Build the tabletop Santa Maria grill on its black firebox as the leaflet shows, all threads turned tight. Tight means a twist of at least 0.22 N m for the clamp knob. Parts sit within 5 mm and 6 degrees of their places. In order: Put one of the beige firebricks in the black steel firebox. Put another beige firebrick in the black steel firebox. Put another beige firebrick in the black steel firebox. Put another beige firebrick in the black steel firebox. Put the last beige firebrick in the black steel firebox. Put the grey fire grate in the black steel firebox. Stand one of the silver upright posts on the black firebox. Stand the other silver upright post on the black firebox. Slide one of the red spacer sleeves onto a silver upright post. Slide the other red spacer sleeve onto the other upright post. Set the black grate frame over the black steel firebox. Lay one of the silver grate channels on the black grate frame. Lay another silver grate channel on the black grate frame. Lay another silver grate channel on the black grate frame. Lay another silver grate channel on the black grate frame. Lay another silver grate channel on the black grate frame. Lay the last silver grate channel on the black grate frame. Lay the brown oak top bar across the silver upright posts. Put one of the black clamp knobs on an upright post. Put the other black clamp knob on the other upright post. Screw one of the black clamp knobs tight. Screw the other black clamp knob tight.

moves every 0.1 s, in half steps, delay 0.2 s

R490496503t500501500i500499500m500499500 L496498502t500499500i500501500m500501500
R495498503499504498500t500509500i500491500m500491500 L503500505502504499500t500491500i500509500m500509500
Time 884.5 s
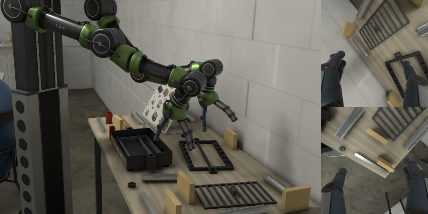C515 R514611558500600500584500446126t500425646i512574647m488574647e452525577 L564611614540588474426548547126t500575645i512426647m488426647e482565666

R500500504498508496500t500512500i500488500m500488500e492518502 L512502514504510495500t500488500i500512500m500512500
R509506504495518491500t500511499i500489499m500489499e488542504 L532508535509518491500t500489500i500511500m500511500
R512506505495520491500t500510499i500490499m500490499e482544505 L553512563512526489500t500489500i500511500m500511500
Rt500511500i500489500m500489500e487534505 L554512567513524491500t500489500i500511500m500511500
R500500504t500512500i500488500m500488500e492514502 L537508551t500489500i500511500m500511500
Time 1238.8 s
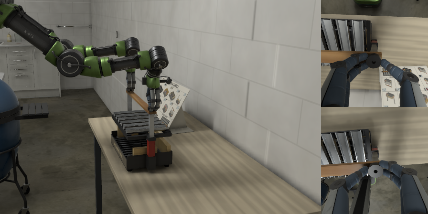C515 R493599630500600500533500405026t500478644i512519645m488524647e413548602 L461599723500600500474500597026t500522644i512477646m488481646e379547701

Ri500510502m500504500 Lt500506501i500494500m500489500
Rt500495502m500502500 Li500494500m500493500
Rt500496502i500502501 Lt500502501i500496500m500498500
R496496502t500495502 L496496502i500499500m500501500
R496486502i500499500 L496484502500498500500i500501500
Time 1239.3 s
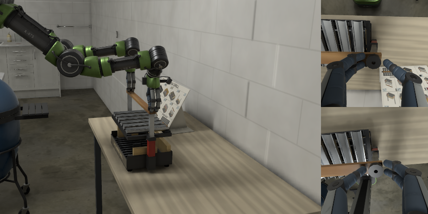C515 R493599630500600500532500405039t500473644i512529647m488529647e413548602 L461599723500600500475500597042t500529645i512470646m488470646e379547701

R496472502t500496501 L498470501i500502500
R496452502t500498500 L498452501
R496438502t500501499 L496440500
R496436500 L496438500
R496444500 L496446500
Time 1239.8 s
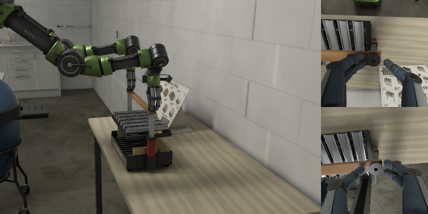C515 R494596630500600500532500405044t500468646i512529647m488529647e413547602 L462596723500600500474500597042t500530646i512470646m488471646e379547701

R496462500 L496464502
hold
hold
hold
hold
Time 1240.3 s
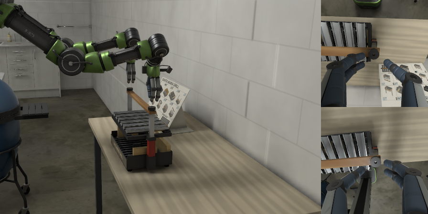C515 R493587630500600500532500405042t500470645i512529647m488529647e414546602 L461587723500600500474500597042t500530646i512471646m488471646e380545701

hold
hold
hold
hold
hold
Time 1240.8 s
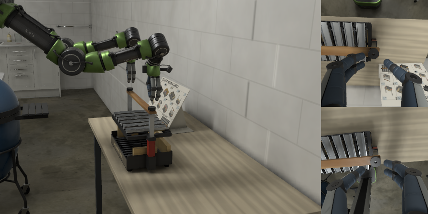C515 R493586630500600500532500405042t500470645i512529647m488529647e414546602 L461586723500600500474500597042t500530646i512471646m488471646e380545701

hold
hold
hold
hold
hold
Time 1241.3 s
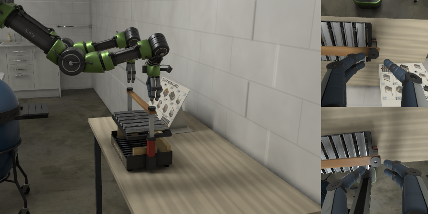C515 R493586630500600500532500405042t500470645i512529647m488529647e414546602 L461587723500600500474500597042t500530646i512471646m488471646e380545701

done
